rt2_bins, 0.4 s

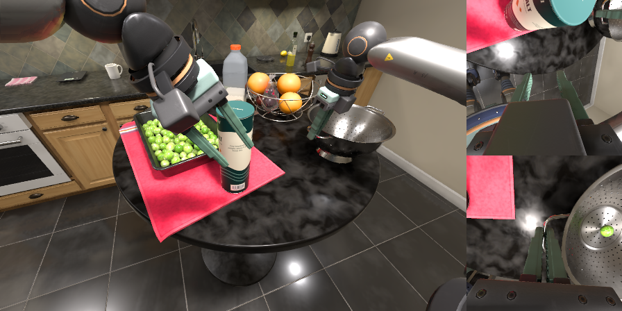R 461 -383 120, 17 4 -98, 18 -98 -1, 5. L 349 -110 220, 5 -51 -86, 5 -86 51, 40. Camera 120 -28 416, 72 -25 -65, -33 -94 0

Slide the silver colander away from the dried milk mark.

0 95 127 127 128 127 179 253 130 98 107 69 124 136 128
